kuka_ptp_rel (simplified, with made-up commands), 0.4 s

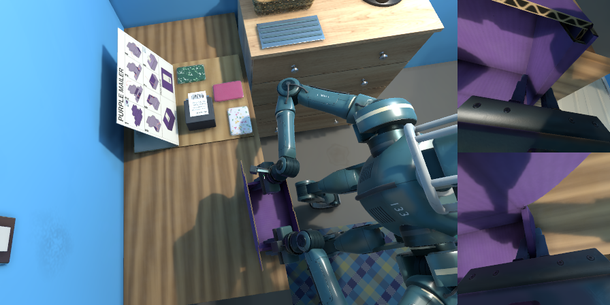R joints 70 42 -80 122 -133 88 -103, 462 -127 809, 50 2 -87, 2 -100 0, 9. L joints 103 33 -114 123 -122 71 -80, 456 102 825, 51 -1 -86, -3 100 -2, 26. Torso joints 275. Base. Camera 546 102 1822, -1 -35 -94, -99 15 -5

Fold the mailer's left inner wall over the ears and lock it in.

R: PTP_REL {A1 -0.11, A2 0.11, A3 -0.06, A4 0.04, A5 -0.12, A6 -0.12, A7 0.00}
R: GRIP(0.0)
L: PTP_REL {A1 0.64, A2 1.68, A3 -0.05, A4 0.64, A5 0.37, A6 -0.36, A7 -1.42}
L: GRIP(33.9)
